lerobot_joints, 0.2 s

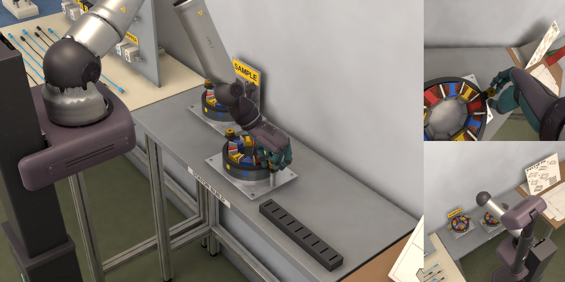R joints -20 65 -34 113 7 -12 56, 486 -151 935, -1 0 -100, 58 -81 0, 23, tips 12 27 124, 23 72 126, 5 57 121, -10 42 57, -22 41 52. Torso joints 880. Base. Camera -268 -969 1806, 46 67 -58, 81 -58 -2
{"j1.pos": -19.7, "j2.pos": 65.4, "j3.pos": -34.3, "j4.pos": 113.0, "j5.pos": 7.4, "j6.pos": -12.3, "j7.pos": 55.6, "grip.pos": 24, "thumb_x.pos": 11.8, "thumb_y.pos": 26.6, "thumb_z.pos": 123.6, "index_x.pos": 22.9, "index_y.pos": 71.5, "index_z.pos": 125.9, "middle_x.pos": 5.1, "middle_y.pos": 57.0, "middle_z.pos": 120.6, "ring_x.pos": -10.0, "ring_y.pos": 42.1, "ring_z.pos": 57.0, "little_x.pos": -21.9, "little_y.pos": 41.2, "little_z.pos": 51.6, "t1.pos": 880.3, "forward.pos": 0.0, "left.pos": 0.0, "turn_left.pos": 0.0}

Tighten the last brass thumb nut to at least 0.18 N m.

{"j1.pos": -19.8, "j2.pos": 65.3, "j3.pos": -34.3, "j4.pos": 112.5, "j5.pos": 7.2, "j6.pos": -12.4, "j7.pos": 55.5, "grip.pos": 39, "thumb_x.pos": 14.8, "thumb_y.pos": 21.7, "thumb_z.pos": 124.1, "index_x.pos": 23.8, "index_y.pos": 71.1, "index_z.pos": 125.8, "middle_x.pos": 6.1, "middle_y.pos": 76.3, "middle_z.pos": 125.8, "ring_x.pos": -10.0, "ring_y.pos": 40.5, "ring_z.pos": 62.0, "little_x.pos": -21.4, "little_y.pos": 39.7, "little_z.pos": 55.7, "t1.pos": 880.3, "forward.pos": 0.2, "left.pos": 0.1, "turn_left.pos": 0.0}
